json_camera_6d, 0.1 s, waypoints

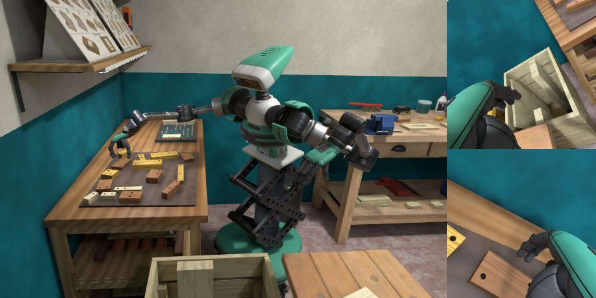R -507 33 1428, -2 92 38, -98 -9 15, 64, tips 15 7 125, 24 86 126, 7 86 126, -10 40 66, -21 39 59. L 290 102 953, -4 93 38, 95 -7 29, 96, tips 15 12 123, 21 -106 124, 4 -106 125, -13 -107 122, -28 -104 102. Base. Camera 649, 3 -92 -38
{"right": {"position": [-0.507, 0.033, 1.428], "rotation": [-0.174, 0.372, -0.912, -0.985, -0.088, 0.152], "gripper": 0.064, "thumb": [0.015, 0.007, 0.125], "index": [0.024, 0.086, 0.126], "middle": [0.007, 0.086, 0.126], "ring": [-0.010, 0.040, 0.066], "little": [-0.021, 0.039, 0.059]}, "left": {"position": [0.290, 0.102, 0.953], "rotation": [-0.294, -0.370, 0.881, 0.955, -0.075, 0.288], "gripper": 0.096, "thumb": [0.015, 0.012, 0.123], "index": [0.021, -0.106, 0.124], "middle": [0.004, -0.106, 0.125], "ring": [-0.013, -0.107, 0.122], "little": [-0.028, -0.104, 0.102]}, "base": [0.000, 0.000, 0.000]}

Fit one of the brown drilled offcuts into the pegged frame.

{"right": {"position": [-0.508, 0.054, 1.438], "rotation": [-0.172, 0.373, -0.912, -0.985, -0.088, 0.150], "gripper": 0.063, "thumb": [0.015, 0.008, 0.125], "index": [0.024, 0.086, 0.126], "middle": [0.007, 0.085, 0.126], "ring": [-0.010, 0.040, 0.065], "little": [-0.021, 0.039, 0.059]}, "left": {"position": [0.290, 0.102, 0.952], "rotation": [-0.303, -0.367, 0.880, 0.952, -0.084, 0.293], "gripper": 0.096, "thumb": [0.015, 0.012, 0.123], "index": [0.021, -0.106, 0.124], "middle": [0.004, -0.106, 0.125], "ring": [-0.013, -0.107, 0.122], "little": [-0.028, -0.104, 0.102]}, "base": [0.000, 0.000, 0.000]}
